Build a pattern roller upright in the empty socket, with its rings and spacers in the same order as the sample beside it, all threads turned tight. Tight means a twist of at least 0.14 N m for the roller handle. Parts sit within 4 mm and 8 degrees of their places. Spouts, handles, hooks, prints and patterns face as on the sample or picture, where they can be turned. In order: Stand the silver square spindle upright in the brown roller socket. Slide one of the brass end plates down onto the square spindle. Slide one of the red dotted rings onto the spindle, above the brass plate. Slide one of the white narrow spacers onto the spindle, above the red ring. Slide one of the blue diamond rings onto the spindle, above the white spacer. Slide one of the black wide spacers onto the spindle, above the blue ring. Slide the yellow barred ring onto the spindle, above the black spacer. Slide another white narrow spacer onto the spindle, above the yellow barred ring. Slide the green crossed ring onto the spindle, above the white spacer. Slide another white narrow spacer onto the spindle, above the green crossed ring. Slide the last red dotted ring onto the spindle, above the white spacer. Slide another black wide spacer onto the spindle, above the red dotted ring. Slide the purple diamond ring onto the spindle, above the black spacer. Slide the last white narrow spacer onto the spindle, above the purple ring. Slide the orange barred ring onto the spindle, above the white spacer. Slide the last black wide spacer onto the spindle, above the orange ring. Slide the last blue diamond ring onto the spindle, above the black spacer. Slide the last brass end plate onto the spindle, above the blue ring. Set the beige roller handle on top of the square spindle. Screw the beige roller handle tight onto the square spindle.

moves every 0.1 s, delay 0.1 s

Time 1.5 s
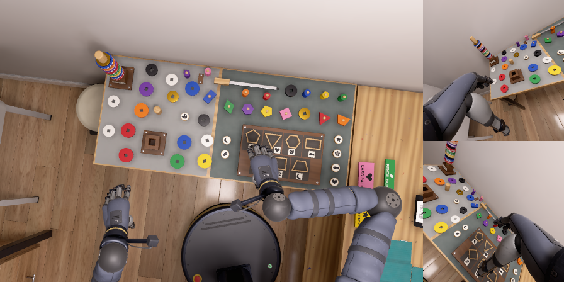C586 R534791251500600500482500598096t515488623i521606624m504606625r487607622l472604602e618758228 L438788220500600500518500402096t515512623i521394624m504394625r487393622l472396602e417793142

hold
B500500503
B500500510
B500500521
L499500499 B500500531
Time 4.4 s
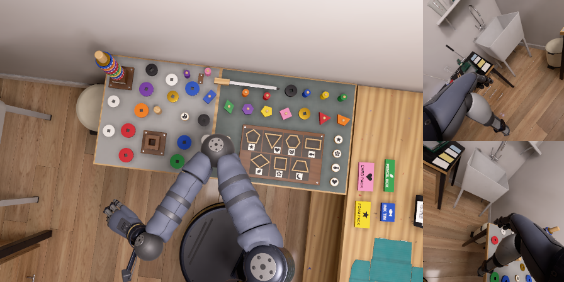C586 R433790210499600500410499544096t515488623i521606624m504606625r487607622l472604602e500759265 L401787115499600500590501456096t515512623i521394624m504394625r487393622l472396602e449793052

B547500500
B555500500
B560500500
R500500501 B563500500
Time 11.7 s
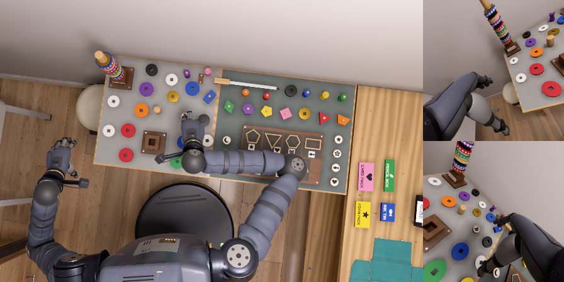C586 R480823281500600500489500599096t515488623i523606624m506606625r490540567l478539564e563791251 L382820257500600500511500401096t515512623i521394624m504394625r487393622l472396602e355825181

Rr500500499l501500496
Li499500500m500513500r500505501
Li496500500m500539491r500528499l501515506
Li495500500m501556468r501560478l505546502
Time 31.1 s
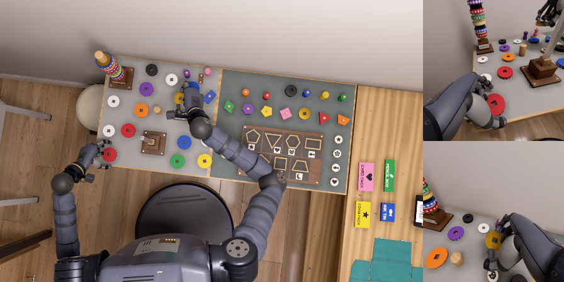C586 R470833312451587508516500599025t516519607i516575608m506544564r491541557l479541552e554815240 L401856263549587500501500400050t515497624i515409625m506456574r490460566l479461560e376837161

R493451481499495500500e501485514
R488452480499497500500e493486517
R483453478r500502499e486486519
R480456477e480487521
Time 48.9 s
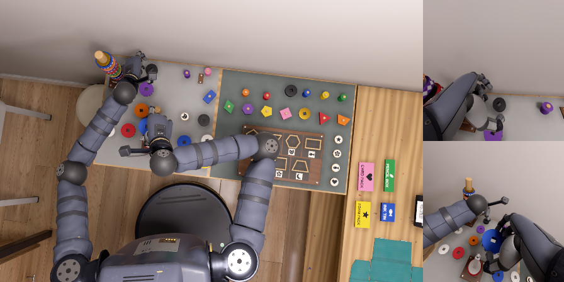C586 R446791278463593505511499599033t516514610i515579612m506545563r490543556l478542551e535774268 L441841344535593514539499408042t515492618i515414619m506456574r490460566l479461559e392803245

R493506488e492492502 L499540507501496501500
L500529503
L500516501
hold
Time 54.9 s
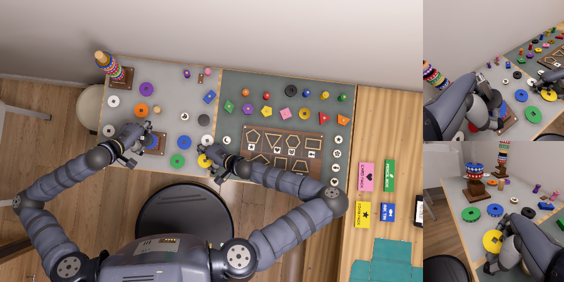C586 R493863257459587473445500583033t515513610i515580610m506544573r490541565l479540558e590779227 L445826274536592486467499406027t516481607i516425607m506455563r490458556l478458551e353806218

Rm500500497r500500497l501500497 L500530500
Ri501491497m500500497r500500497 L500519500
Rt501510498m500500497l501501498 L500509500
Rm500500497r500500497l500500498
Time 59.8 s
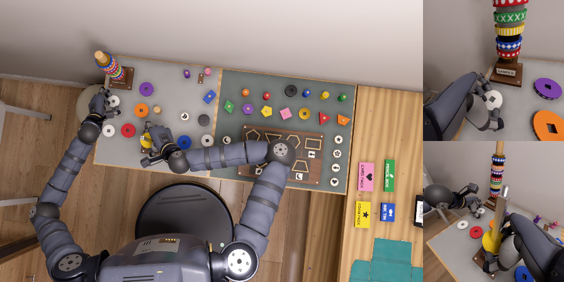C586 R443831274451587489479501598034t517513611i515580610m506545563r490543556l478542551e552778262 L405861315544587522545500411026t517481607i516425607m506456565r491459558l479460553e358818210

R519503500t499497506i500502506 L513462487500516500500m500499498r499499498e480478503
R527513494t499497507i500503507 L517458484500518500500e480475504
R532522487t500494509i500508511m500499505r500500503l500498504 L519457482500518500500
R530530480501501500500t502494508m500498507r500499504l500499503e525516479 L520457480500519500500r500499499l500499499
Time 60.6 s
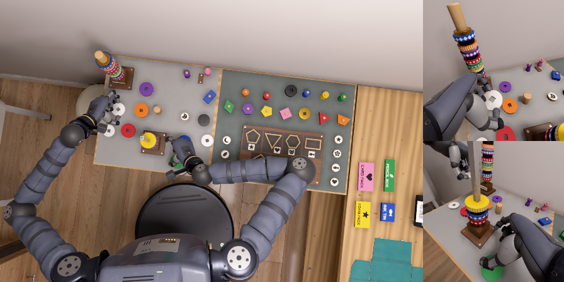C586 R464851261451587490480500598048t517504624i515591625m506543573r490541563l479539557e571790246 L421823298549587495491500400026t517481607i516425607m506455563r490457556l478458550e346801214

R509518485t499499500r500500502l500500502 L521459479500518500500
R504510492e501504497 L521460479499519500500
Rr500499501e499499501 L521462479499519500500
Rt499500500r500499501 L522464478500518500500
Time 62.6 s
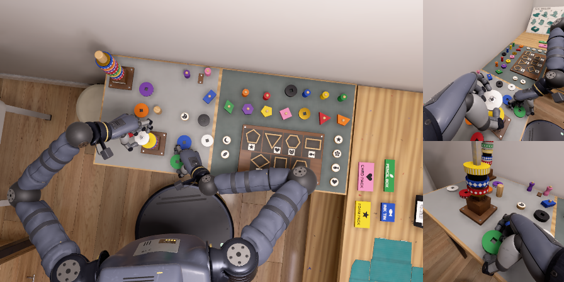C586 R466863257452587490481500598035t517512611i515581611m506543574r490540566l479539559e571796242 L445805274536587466432499426026t517481607i516425607m506455563r490457556l478458550e354796227

Rt499501499i500499500 L500545501
Rt499503502i500496501m500500499 L500546499
Rt499506502i501491501m500500497r500500497l500500497 L500542499
Rt500510500i501489499l501500497 L500531500
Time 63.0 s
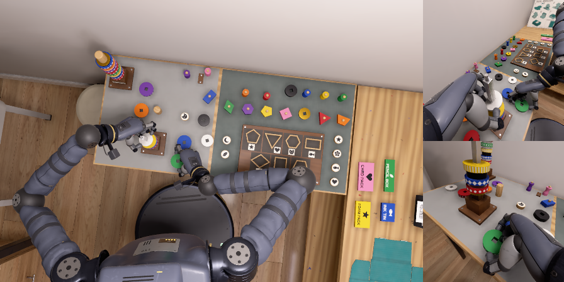C586 R466863257452587491482500598033t516514610i515580611m506543573r490540565l479539558e571797242 L445824274536587466432499426026t517481607i516425607m506455563r490457556l478458550e354805221

Rm500500497r500500497 L500521501e499504496
Ri501491497m500500497r500500497l501501498 L500510501e499500499
Rm500500497l500500498
R500501500t501510498m500500497r500500497l500500498
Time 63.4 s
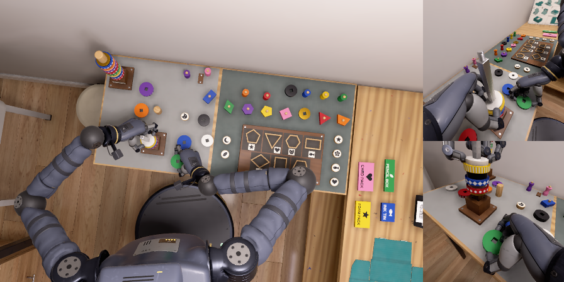C586 R466863257452587491481500598033t516514611i515579611m506543569r490540561l479540555e571796242 L445830274536587466432499426026t517481607i516425607m506455563r490457556l478458550e354806220

Rm500500497r500500497l500500498
R500499500 Lt499494498i501507498
R500490503t501510499m500500497r500501498l500501498 L499499500t500498500i501503500
R500479507e502485507 L498498501t500501500i500499500
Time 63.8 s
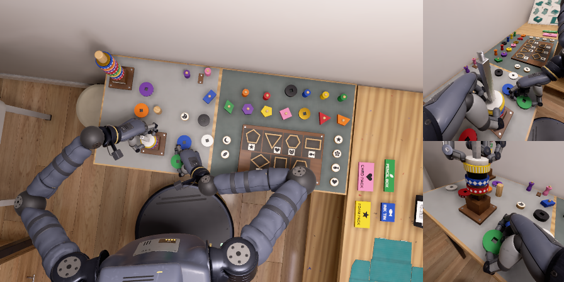C586 R466861257452587491481500598032t516514610i515579611m506543566r490540558l479540553e571796242 L445829274536587466432499426026t517481607i516425607m506455563r490457556l478458550e353806220

R500468515e503476511 L491499506t500502501i500498500
R499460522500499500500m500501498r499501499l500501499e504470512 L483502511t499503502i499497501
R498456525e503468511 L472511513t499504503i499496503
R498455525e502467510 L463520513t499508510i499494510m500501505r500500503l500501503
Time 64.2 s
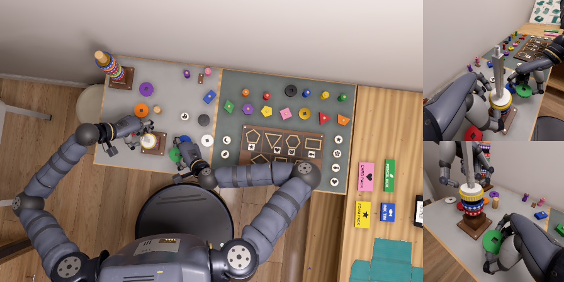C586 R466842267452587491481500598033t516514610i515579611m506544563r490541557l478542551e573784247 L435832278536587466432499426033t516486610i516420610m506455563r490457556l478458550e351805218

R497454523m500501500r500501499e500466510 L459526510t499507509m500502507r500501504
R496452521e499466509 L460530508i500496507m500502507r500502507l501502506
R494451517e498468508 L460531507t499501502i500497503m500500506r500501504l500501503
R493451513e497468507 L460530507t499501501r500500504
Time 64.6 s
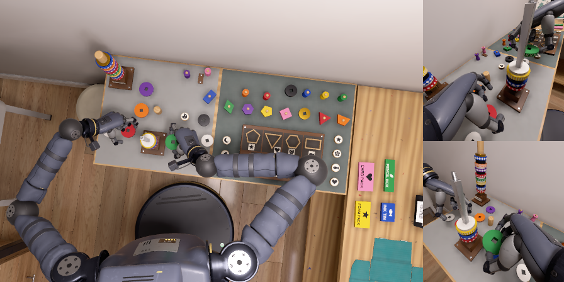C586 R464824275452587491481500598033t516514610i515579611m506545563r490542556l478542551e572769251 L419844282536587466432499426041t516492618i515415619m506457571r490459562l478460556e347806211

R490451507500499500500e494469508 L460529507m500499503r500500502l500500502
R487450502e489470508 L462527507501500500500r500500502
R482452496e486470510 L470521506r500500502
R478456492 L479515504l501500502
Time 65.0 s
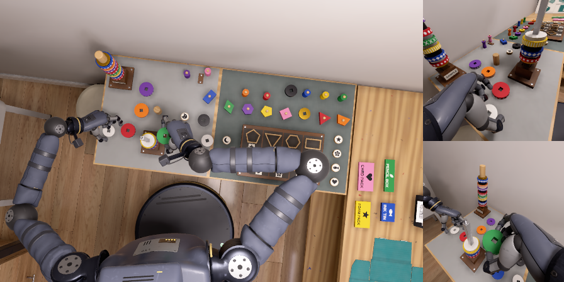C586 R458802276452587490480500598033t516514610i515579611m506545563r490542556l478542551e568755254 L403855284537587467432500426043t515493619i515414619m506456574r490459564l478460558e347807209

R472466491 L490507502
R469478493 L497502501r500501501
R473493499
R480503504
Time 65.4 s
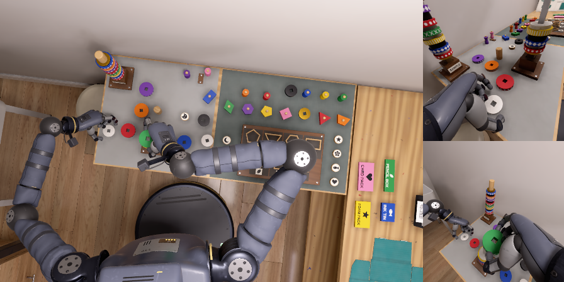C586 R446792273452587490480500598033t516514610i515579611m506545563r490542556l478542551e555749261 L400857285537587467432500426043t515493619i515414619m506456574r490460566l479460559e347807209

R489505504
hold
hold
hold
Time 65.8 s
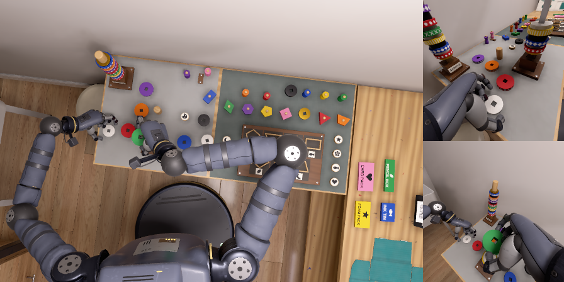C586 R443793274452587490480500598033t516514610i515579611m506545563r490542556l478542551e552750262 L401857285536587467432500426043t515493619i515414619m506456574r490460566l479460559e347807209

hold
hold
R499502501499500500500 L500509500500499500500t500495493i500505493
R498505501498500499500 L500516499
R499510500e498500501 L501515499500499500500t500496492i500504492
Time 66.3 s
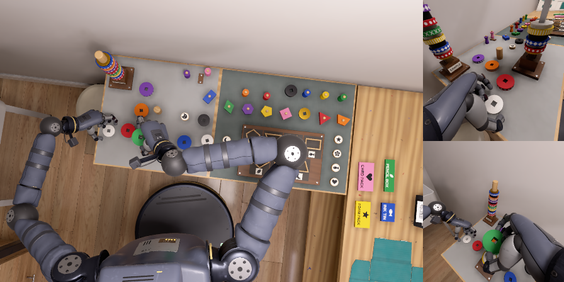C586 R443794274452587489480501598033t516514610i515579611m506545563r490542556l478542551e552750263 L401860285537587467433500426038t515489615i515417616m506456574r490460566l479460559e348808208

R499516500 L501510500t501496494i501504494
R500520499 L500506500t501496495i501504495
R501525499 L500503500t501496497i501505498
R501534500 Lt501495499
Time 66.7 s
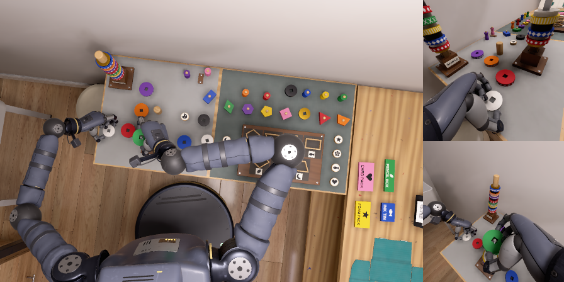C586 R443801274453587489480502598033t516514610i515579611m506545563r490542556l478542551e551755263 L401864285537587467434500425030t516484607i516423608m506456574r490460566l479460559e349810208

R500542500e498527503 Lt501495499i501505500
R499543500e497528501 Lt500497500i500503499
R500539500e498526500 Lt500495499i501506498m500500497r500500497l500500498e500499500
R501530500e499521499 Lt500492498i501509497
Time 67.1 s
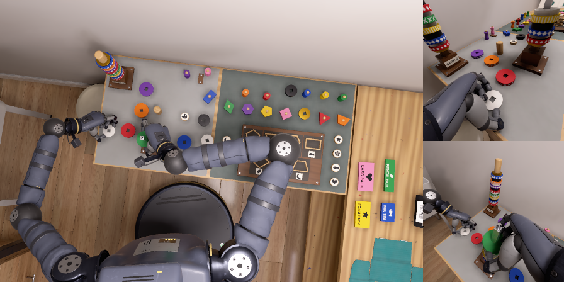C586 R442819274453587488480502598033t516514610i515579611m506545563r490542556l478542551e550767264 L401864285537587467433500425027t516482607i516425608m506456574r490460566l479460559e349809208

R501520500e500514499 Li501508497m500500497r500500497l501500497
R500509500e500504500 Lt500490498i501509497m500500497r500500497
Re500502500 Lt500491498m500500497r500500497l501500498
Lm500500497r500500497l500500498
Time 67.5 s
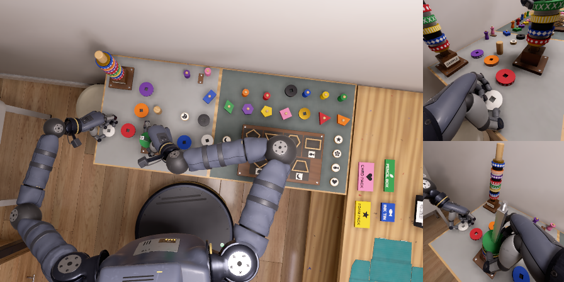C586 R443827274453587489480502598033t516514610i515579610m506545563r490542556l478542551e550770264 L401864285537587467434500425026t516481607i516425607m506456570r490460562l479460556e349809208

Lm500500497r500500497l500500498
hold
R500499500t501505499i501495499 L501496499m500500497r500499497l500499498
R500498500t500501500i500499500 L505487498
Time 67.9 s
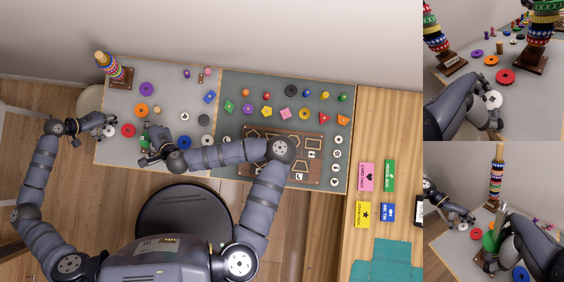C586 R443827274453587489480502598033t516514610i515579610m506545563r490542556l478542551e550770264 L401864285537587467434500425026t516481607i516425607m506456566r490460559l479460554e349809208

R505498502t499499502i500501503 L509475498
R514499504t499497505i500502505 L514463497m500499498r499499499l500499499
R525504509t499497507i500501506 L519456495
R535510515t500495509i500505509m500499502r500499502l500499501e533498483 L521453494
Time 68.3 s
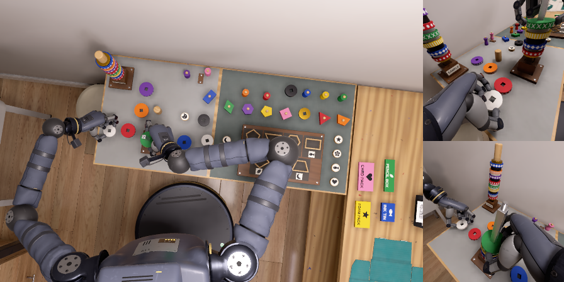C586 R446826276453587489480502598037t516511614i515581615m506545563r490542556l478542551e556770261 L405851284537587467434500425026t516481607i516425607m506456564r490459557l478459552e345805208

R540514520t500495507i500504507m500499506r500499504e535497480 L522453494r500498499l500500499
R541516524t500496504i500505505l501498505e532498479 L521453494
R540517525m500500506r500499506l501499503e528497480 L521454494
R539516525m500500505e523496482 L521454494
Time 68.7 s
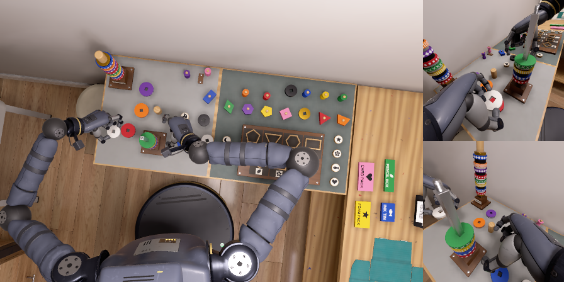C586 R464833285453587489480502598045t516505622i515587623m506544568r490541560l479540554e570769252 L415830281537587468434500425026t516481607i516425607m506455563r490457556l478459551e343799211

R535512522i500501500m500499505r500499505l500500502e518495485 L522455493
R527509516r500500502 L523455494
R517506510r500500502 L524456493
R508502505500500500500l500500502 L525457493
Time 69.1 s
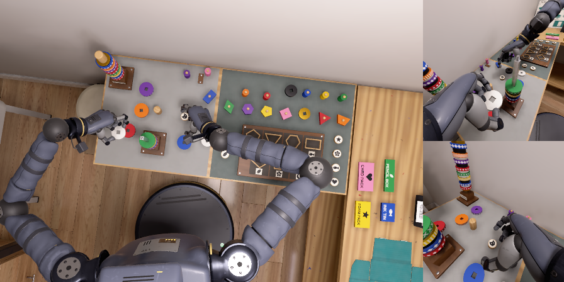C586 R477838294453587489480502598046t515505622i515589623m506543574r490540565l478540557e576767248 L425810278537587467434500425026t516481607i516425607m506455563r490457556l478459551e345794218

L529460492
L533467491
Rl501500501 L532479491
Rt499500500 L527493493500501499500
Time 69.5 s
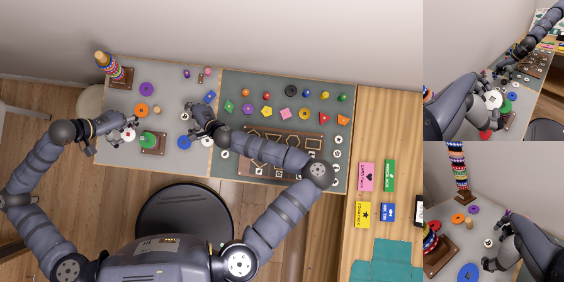C586 R478838295453587489480502598046t515505622i515589623m506543574r490540566l478539558e576767247 L438794275537587467433500425026t516481607i516425607m506455563r490457556l478459551e351790228

L518501496
Rl500500501 L508502497
L501501499
hold
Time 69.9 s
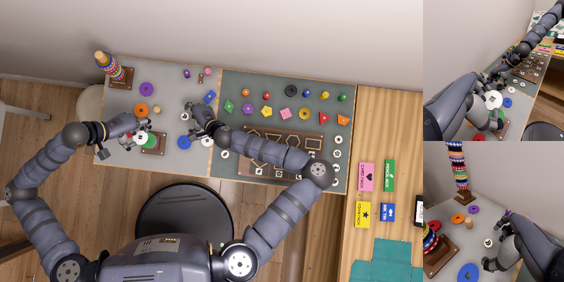C586 R478838295453587489480502598046t515505622i515589623m506543574r490540566l479539559e576767247 L445794273537587467433500426026t516481607i516425607m506455563r490457556l478459551e353791230

hold
L500508501499500501500
L500515501498500502500
L500519501e499504497
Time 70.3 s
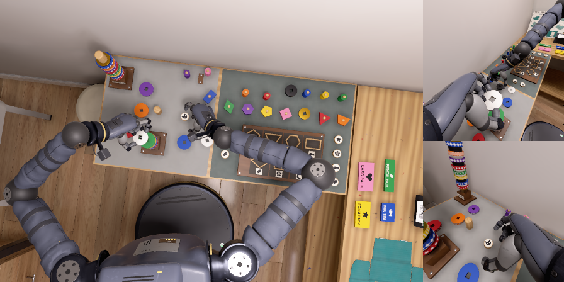C586 R478838295453587489480502598046t515505622i515589623m506543574r490540566l479539560e576767247 L445797274536587466433499426026t516481607i516425607m506455563r490457556l478459551e353792230

L500522500
L499531500
L499538500
L500541500
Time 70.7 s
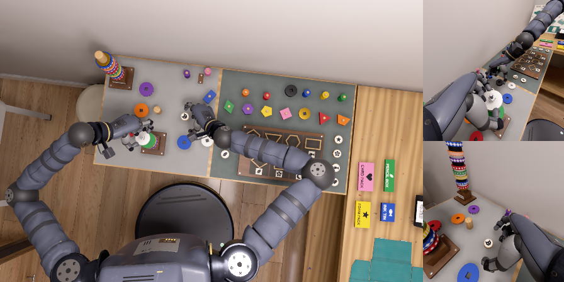C586 R478838295453587489480502598046t515505622i515589623m506543574r490540566l479539560e576767247 L444811274535587465433498426026t516481607i516425607m506455563r490457556l478459551e352797226

L500538500
L500529500
L500519499
L500509500
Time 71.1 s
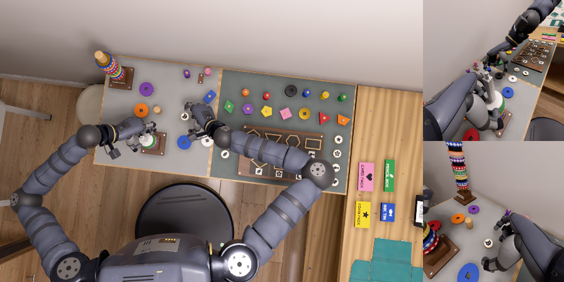C586 R478838295453587489480502598046t515505622i515589623m506543574r490540566l479539560e576767247 L445824274536587465433498426026t516481607i516425607m506455563r490457556l478459551e353802222

L500503500
hold
hold
R501501500500503500500t500501498i500497496 L500499500t500493498i501507498
R503503500500508500500t501503499i500498500 L499498501t500498500i500502500
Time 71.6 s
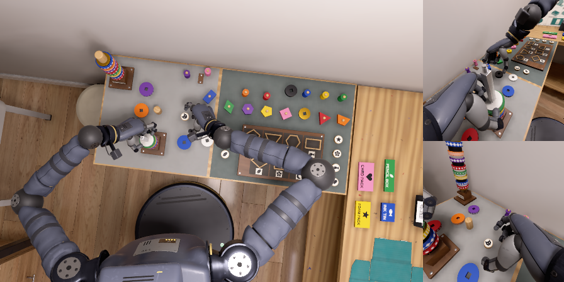C586 R478838295452587489480502598046t515505622i515589623m506543574r490540566l479539560e576768247 L445824274536587466433498426026t516481607i516425607m506455563r490457556l478459551e353803222

R507508500500512500500t501506501i500494500m500500499r500500499l500500499 L493502506500501500500t500501500i500499500
R511513501500515500500t500501497i500500498m500501500r500501500l500499500 L485509511t499502501i500498500
R513518502501517500500t500504499i500496499r500500499 L478523514500501500500t499504502i499497501
R513520502501518500500t500508498i500493499m500500497r500500497l500500498 L471538514500502500500t497505504i498496504
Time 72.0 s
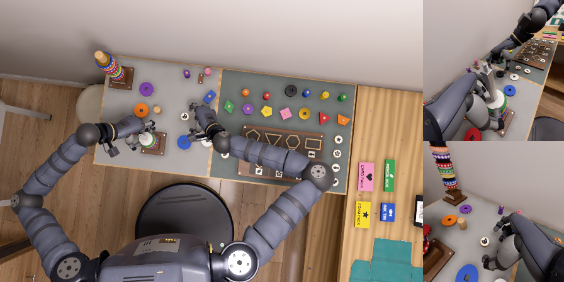C586 R482842295451587499500501600040t515509620i515584621m506544574r490540566l479539559e578775245 L441825277536587466432499427027t519482607i517425606m506455563r490457556l478459551e352802221

R513521503500518500500t500498499i500502499m500500501r500500501l501500500e498517497 L467552513499503501500t493512512i498487516m500501505r500502504l500500503
R512520504501518500500t498495498m500500501r500500501 L470544513501504499500t498512515i499488517m500502507r500501504l500501503
R512519502501517500500l500500501 L471539511501504500500t500508512m500502507r500502507l501502506
R511517500501516500500t500498499 L474535510501503500500m500500506l501501504
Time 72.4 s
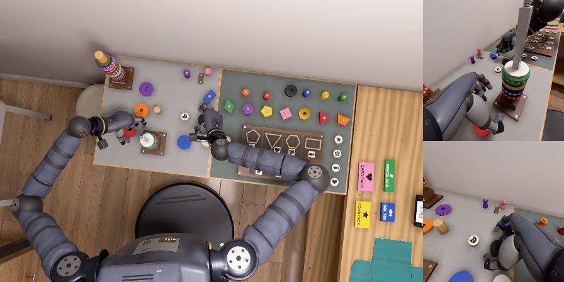C586 R488851297453587513527500596041t514509619i515585620m506544574r490540566l479539559e576783243 L427845282534587464428499430047t516495621i514409624m506457569r490458559l478459554e352807216

R507513500500513500500t500499500 L479528509501503500500t502501502m500499504r500500503l500500503
R503509500500510500500 L485521507m500499503r500500502l500500502
Rt501500500 L493511504500501500500t500501500r500500502
L499503501t498501500
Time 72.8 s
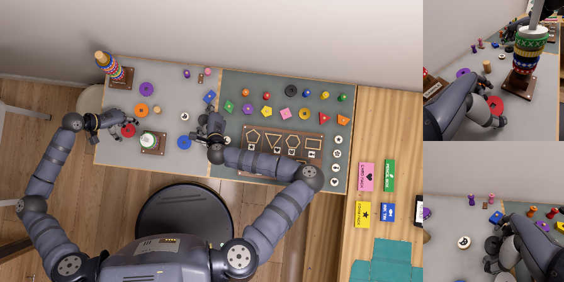C586 R491856298456587521544500590043t514507619i515586620m506544574r490540566l478539559e574788243 L419856286533587463426500433049t517497625i515409626m506457574r490459564l478460558e354810216

Lr500500502l501500501
R500500500
R500502500t500502497i500496494 L499501500t499499499i500502498
R499510500500499500500t500505493i500495493 L499508500t500497496i501503496
